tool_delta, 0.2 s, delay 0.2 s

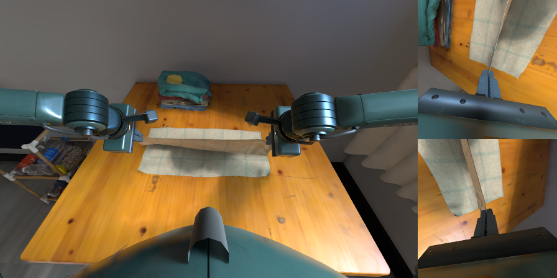R 176 358 341, 1 84 53, 3 -54 84, 2. L -205 359 353, 2 85 53, -2 53 -85, 2. Base. Head 0 46. Camera 1208, 0 72 70, 100 0 0

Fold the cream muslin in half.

R500463512495499500501 L498537511505500500501 B500500500
